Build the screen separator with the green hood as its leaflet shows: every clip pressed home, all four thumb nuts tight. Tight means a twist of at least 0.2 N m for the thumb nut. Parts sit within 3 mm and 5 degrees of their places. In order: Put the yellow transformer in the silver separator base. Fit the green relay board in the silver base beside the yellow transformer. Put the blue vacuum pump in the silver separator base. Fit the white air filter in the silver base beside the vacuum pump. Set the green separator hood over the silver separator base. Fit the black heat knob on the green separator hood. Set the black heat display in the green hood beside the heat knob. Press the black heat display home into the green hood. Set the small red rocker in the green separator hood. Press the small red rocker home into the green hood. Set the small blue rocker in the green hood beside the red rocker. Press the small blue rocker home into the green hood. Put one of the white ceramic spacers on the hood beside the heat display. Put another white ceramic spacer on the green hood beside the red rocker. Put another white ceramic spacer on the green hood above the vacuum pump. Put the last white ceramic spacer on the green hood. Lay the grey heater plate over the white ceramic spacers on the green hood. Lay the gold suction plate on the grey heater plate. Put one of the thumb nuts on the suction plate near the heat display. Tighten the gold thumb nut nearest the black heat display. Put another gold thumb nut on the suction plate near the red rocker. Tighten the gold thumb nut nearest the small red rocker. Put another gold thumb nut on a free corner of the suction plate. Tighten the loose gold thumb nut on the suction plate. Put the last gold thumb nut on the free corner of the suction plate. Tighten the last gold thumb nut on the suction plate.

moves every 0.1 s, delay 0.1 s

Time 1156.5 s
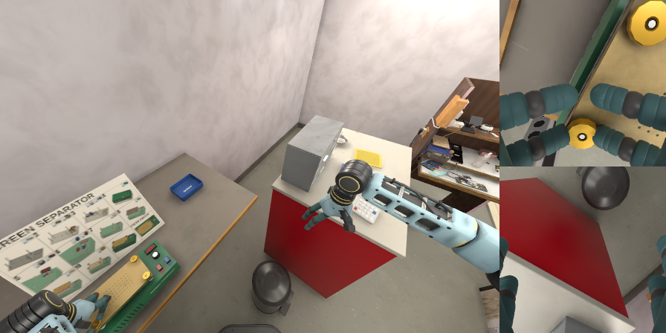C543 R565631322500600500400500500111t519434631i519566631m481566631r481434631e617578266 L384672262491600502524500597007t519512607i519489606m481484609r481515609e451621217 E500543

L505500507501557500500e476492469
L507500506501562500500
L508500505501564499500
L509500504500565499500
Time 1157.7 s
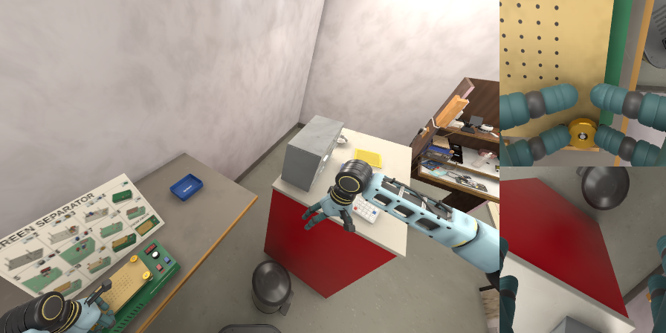C543 R565631322500600500400500500111t519434631i519566631m481566631r481434631e617578266 L392672264506600507573500431007t519512607i519489606m481485608r481515609e420604192 E500543

L503500489500566499500
L502499489500566499500
L500499489500565499500i500501500e477481498
L499499489500565499500t500502502i500497503m500501501r500499501e488490500
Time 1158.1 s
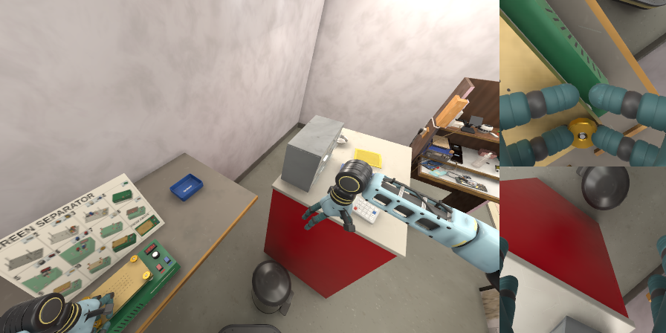C543 R565631322500600500400500500111t519434631i519566631m481566631r481434631e617578266 L393672261509600501507500400005t519511607i519490606m481486608r481514608e409595190 E500543

L497500489500565500500m500502501r500498501e497497500
L495500489500565500500m500502501e500500500
L494501490500565500500e500500500
L492501492500565500500e501501501
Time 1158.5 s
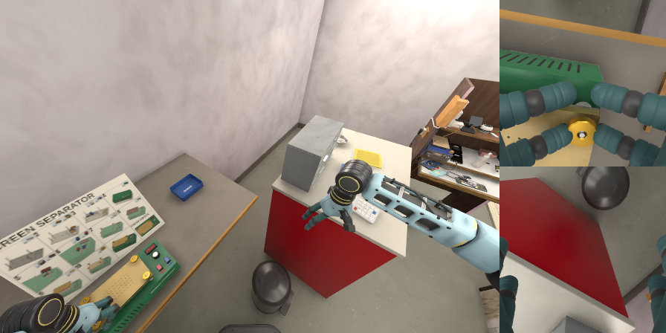C543 R565631322500600500400500500111t519434631i519566631m481566631r481434631e617578266 L392672258507600495439500421010t519513609i519487609m481484610r481515610e408595190 E500543

L490501494499566500500m500503499r500498499e498499501
L489501495499566500500e498500501
L489501497499566500500m500504498e497500501
L489502500500565500500r500497499e498500501
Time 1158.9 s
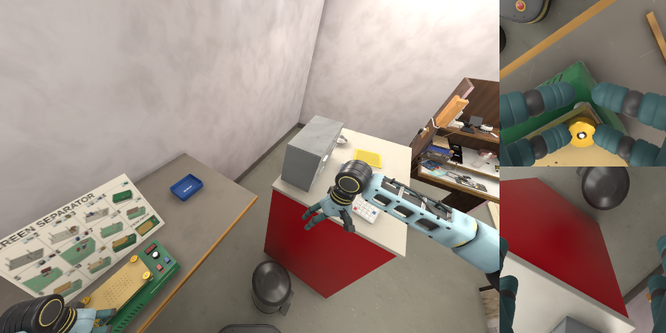C543 R565631322500600500400500500111t519434631i519566631m481566631r481434631e617579266 L390672256502600491402500482010t519513609i519487609m481484610r481515610e408594190 E500543

L489502502500565500500e500501501
L489501503500565500500e493495501
L491501504500559501500
L493501504500550501500m500504499
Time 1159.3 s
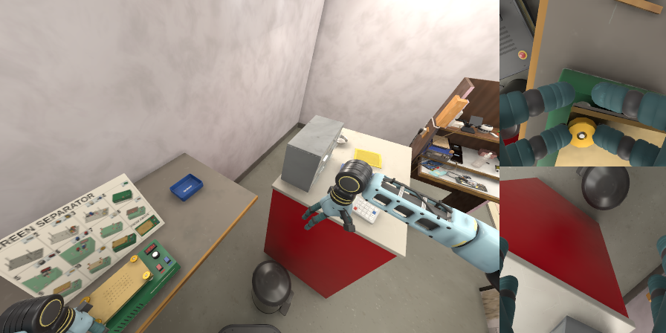C543 R565631322500600500400500500111t519434631i519566631m481566631r481434631e617578266 L387672257496600492410500544010t519513609i519487609m481484610r481515610e407594190 E500543

L496501503500535500500
hold
Lm500504499
hold
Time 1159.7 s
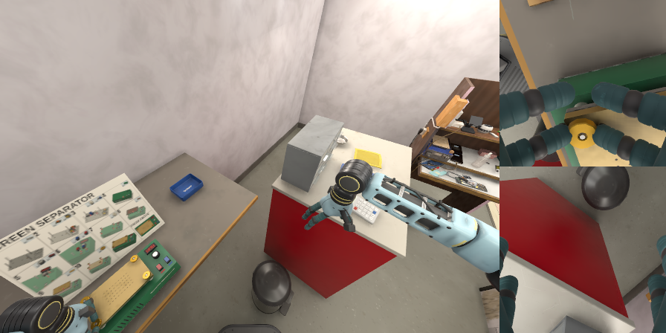C543 R565631322501600500400501500111t519434631i519566631m481566631r481434631e617578266 L385671258493600495439500579010t519513609i519487609m481484610r481515610e402589191 E500543

hold
hold
hold
hold
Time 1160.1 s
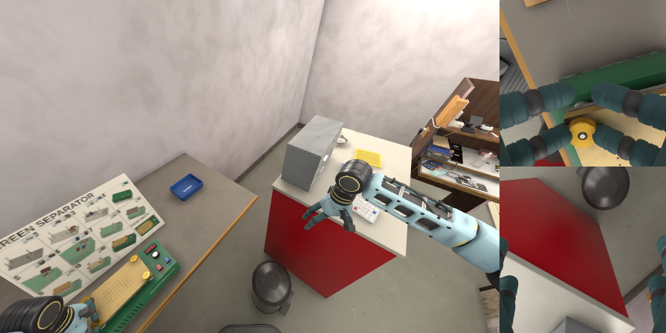C543 R565631322500600500400500500111t519434631i519566631m481566631r481434631e617578266 L385671258493600495440500580010t519513609i519487609m481485610r481515610e402589191 E500543

hold
hold
hold
hold
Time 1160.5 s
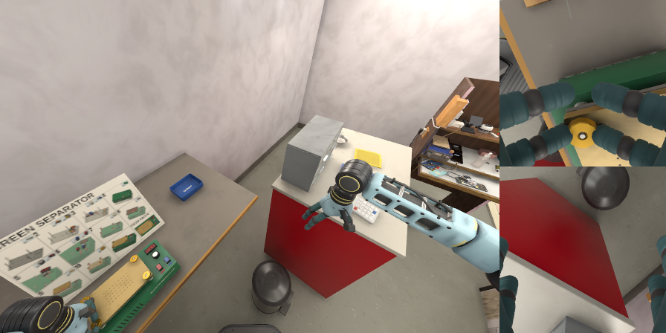C543 R565631322501600500400501500111t519434631i519566631m481566631r481434631e617578266 L385671258493600495440500580010t519513609i519487609m481485610r481515610e402589191 E500543

hold
hold
Lt500507500i500493500m500495499r500505499
Lm500495499r500506499
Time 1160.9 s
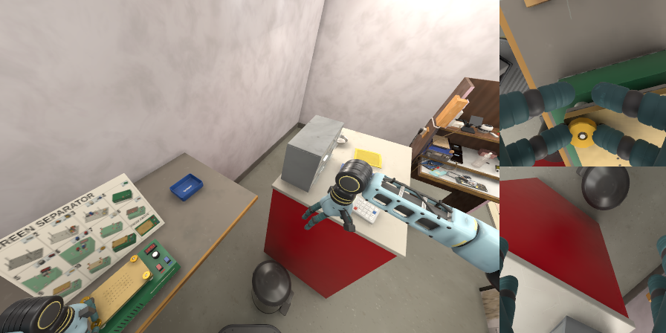C543 R565631322501600500400501500111t519434631i519566631m481566631r481434631e617578266 L385671258493600495440500580012t519515609i519486609m481484610r481516610e402589191 E500543

Lm500495499
Lm500498500r500502500
hold
L500498499
L501497498500495501500
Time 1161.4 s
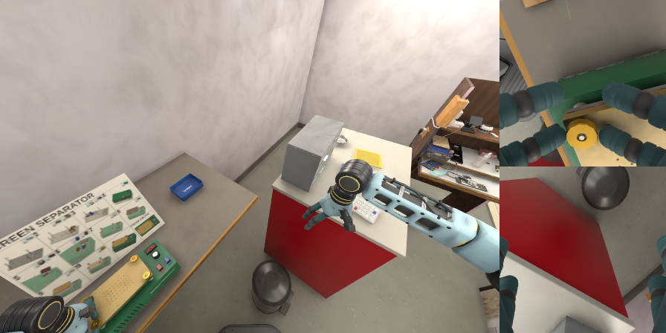C543 R565631322501600500400501500111t519434631i519566631m481566631r481434631e618578266 L385672258493600495440500580024t519520609i519480609m481480609r481520609e402589191 E500543

L502497497500486501500
L503497496500473500500e516514498
L505498495500458500500
L508498494500448500500
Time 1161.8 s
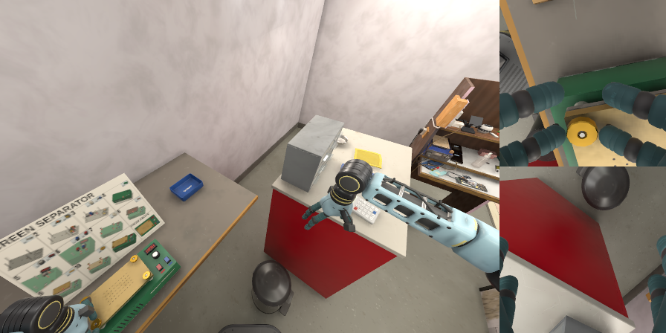C543 R565631322501600500400501500111t519434631i519566631m481566631r481434631e618578266 L386671258493600494430500572024t519520609i519480609m481480609r481520609e404590190 E500543

L510499495499442500500
L509499496499445500500e531526504
L508500498500454500500
L506500498500467500500
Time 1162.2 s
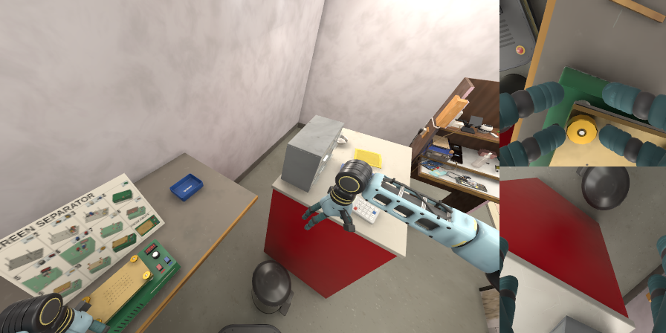C543 R565631322501600500400501500111t519434631i519566631m481566631r481434631e617578266 L388671256498600491402500520024t519520609i519480609m481480609r481520609e413598190 E500543

hold
hold
hold
hold
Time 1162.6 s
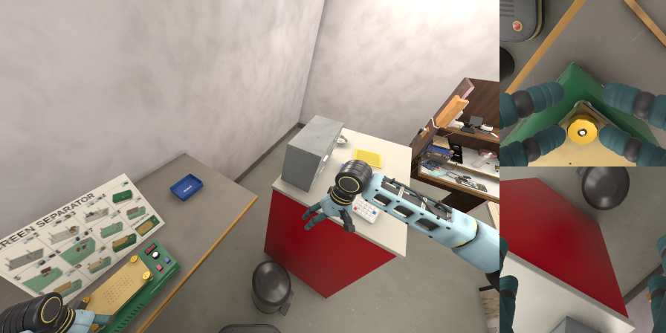C543 R565631322501600500400501500111t519434631i519566631m481566631r481434631e617578266 L389671256501600491400500491024t519520609i519480609m481480609r481520609e418602191 E500543

hold
Lt500495500i500505500m500505500r500495500
L500500500
Lt500495500i500505500m500505500r500495500
Lt500495500i500505500m500501500r500499500
